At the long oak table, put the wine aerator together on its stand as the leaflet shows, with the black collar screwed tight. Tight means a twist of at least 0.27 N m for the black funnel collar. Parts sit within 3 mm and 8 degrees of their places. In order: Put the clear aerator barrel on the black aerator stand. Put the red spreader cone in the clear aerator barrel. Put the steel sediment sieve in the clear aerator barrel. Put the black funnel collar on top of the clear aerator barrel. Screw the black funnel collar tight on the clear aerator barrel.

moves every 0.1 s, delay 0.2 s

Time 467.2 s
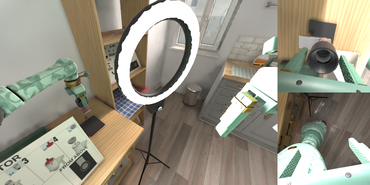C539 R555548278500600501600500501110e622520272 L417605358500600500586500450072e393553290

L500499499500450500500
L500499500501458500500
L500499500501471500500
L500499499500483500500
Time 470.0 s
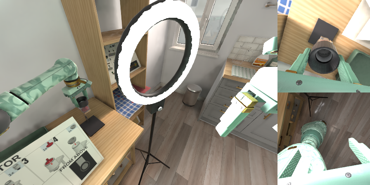C539 R555548278500600501600500501110e622520271 L417604359500600501444501417059e395560290

L500501498498552500500
L500501498498551500500
L500501498498552500500
L500501498498553500500
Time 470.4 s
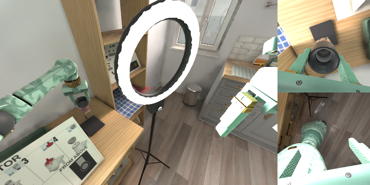C539 R555548278500600501600500501110e622520271 L417604358500600501402500482059e396563290

L500501498499552500500
L500501498499548499500
L500501498498542499500
L500501499498530500500
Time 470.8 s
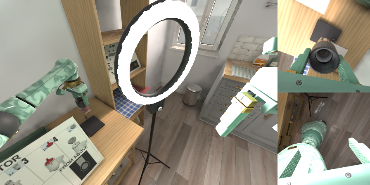C539 R555548278500600501600500501110e622520271 L417604358500600501413499550059e398565290

L500501499499514500500
hold
L500501498
hold
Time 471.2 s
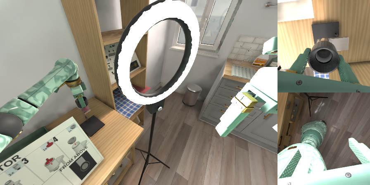C539 R555548278500600501600500501110e622520272 L417605358500600500444499583059e399566290

hold
L500501499499500500514
hold
hold
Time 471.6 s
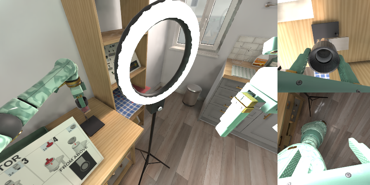C539 R555548278500600501600500501110e622520272 L417605358500600501444499583059e399566290

hold
L500499499500487500500
L500499499501466500500
L500499500501452500500
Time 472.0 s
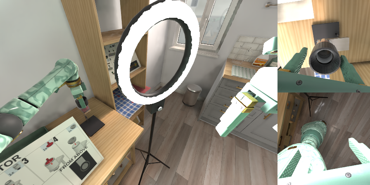C539 R555548278500600501600500501110e622520272 L417605358500600500442500582073e399566290

L500499500501448500500
L500500500501448501500
L500500500501448501500
L500499500501448500500
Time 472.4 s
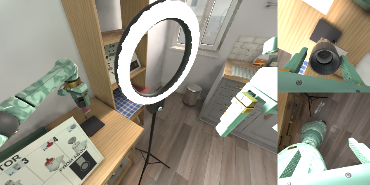C539 R555548278500600501600500501110e622520272 L417605358500600500401500514073e397563290

L500499499500447500500
L500499499500448500500
L500499500501448501500
L499499500501448501500
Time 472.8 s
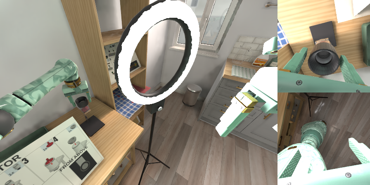C539 R555548278500600501600500501110e622520272 L417605358500600500421500439073e396561290

L500499500501448500500
L500500499501448500500
L500499499500448500500
L500499500500447500500
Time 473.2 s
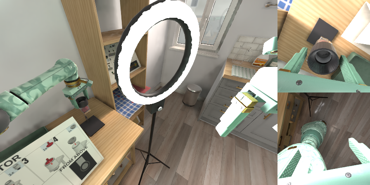C539 R555548278500600501600500501110e622520272 L417605358500600500489500401073e394558290

L500499500501447501500
L500499500501448501500
L500500499501448500500
L500499500501448500500e497490499
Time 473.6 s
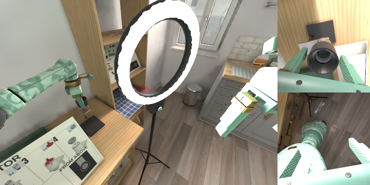C539 R555548278500600501600500501110e622520272 L417605358499600500556501417073e394556290

L499499500501448500500
L500499500501448500500
L500499499500447500500
L500499499500455500500
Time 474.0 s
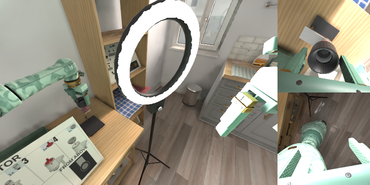C539 R555548278500600501600500501110e622520272 L417605358500600500600500492073e393551290

L500500499501469500500
L500499500501483500500
L500499500
hold
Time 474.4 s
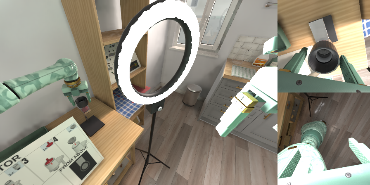C539 R555548278500600501600500501110e622520272 L417605358500600500592500540073e392550290

L500500499500500500500
L500500499500500500478
hold
hold
hold
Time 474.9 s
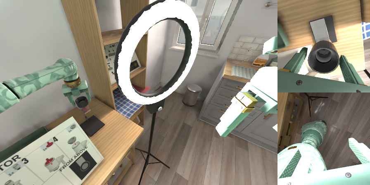C539 R555548278500600501600500501110e622520272 L417605358500600500591500542059e392549290

L500500500500508500500
L500500500499523500500
L500500500499537500500
L500500500499546499500
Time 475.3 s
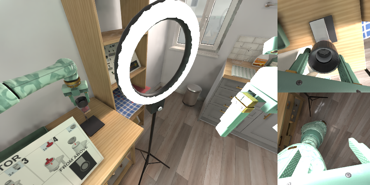C539 R555548278500600501600500501110e622520272 L417605358500600500593500538059e392550290

L500500499499551499500
L501500499499552500500
L501500499499552500500
L501500499499552499500
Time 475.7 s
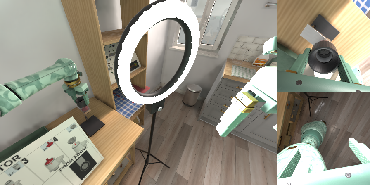C539 R555548278500600501600500501110e622520271 L417605358500600500593500463059e393553290

L501500499498552499500
L501500498498552500500
L501501498499552499500
L501501498498552499500
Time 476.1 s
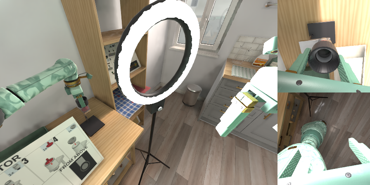C539 R555548278500600501600500501110e622520271 L417605358500600501539501408059e394556290

L501501498498553500500
L501501498498553500500
L501501497498552500500
L500501497498552500500
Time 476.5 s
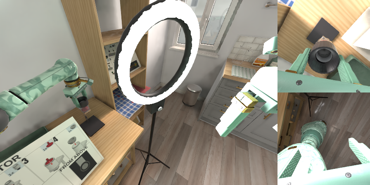C539 R555548278500600501600500501110e622520271 L417605359500600501461501408059e395559290

L500501498498553500500
L500501498498552500500
L500501498498552500500
L500501498498552500500
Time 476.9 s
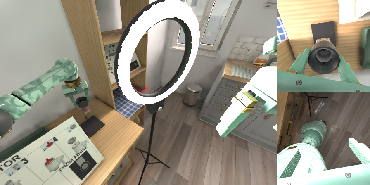C539 R555548278500600501600500501110e622520271 L417605358500600501407500464059e396562290

L500501498498552500500
L500501498499552499500
L500501498499548499500
L500501498499542500500
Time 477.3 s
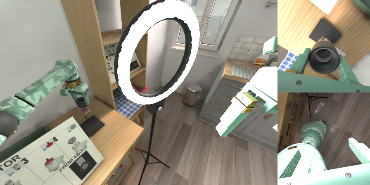C539 R555548278500600501600500501110e622520271 L417605358500600501405499532059e397564290

L500501499499530500500
L500501499499514500500
hold
hold
